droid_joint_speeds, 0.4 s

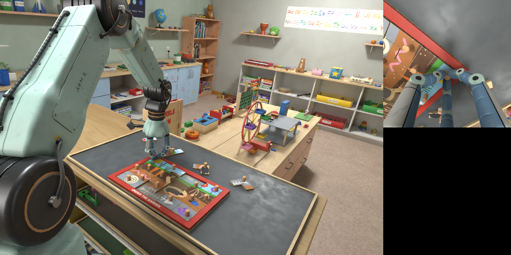R joints 68 38 94 12 45 4, 181 -501 43, 0 0 -100, 17 -99 0, 6, tips 0 -11 146, 10 6 145, -9 5 145. Torso joints 258. Base. Camera -388 97 511, 53 -76 -39, -80 -60 8

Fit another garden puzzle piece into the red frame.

[0.00, -0.01, 0.01, 0.00, 0.00, 0.00, 0.95, 0.000, -0.032, 0.015, 0.038, 0.019, 0.020, -0.039, 0.023, 0.022, 0.000, 0.000, 0.000, 0.000]
